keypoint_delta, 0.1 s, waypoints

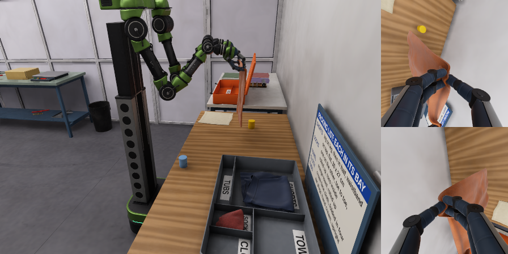R 293 314 1465, 67 74 4, -72 64 26, 0, tips 0 -6 146, 12 5 147, -12 6 146. L 298 314 1679, 61 77 -18, 79 -62 4, 0, tips 0 10 145, 12 -4 147, -12 -4 146. Base. Camera 849, -2 42 91, 100 5 0

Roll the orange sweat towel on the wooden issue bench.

R497499500500499500500499500t500527483i500479489m500480490 L497499501500499498501499498t500475486i500520489m500519489 B499500500
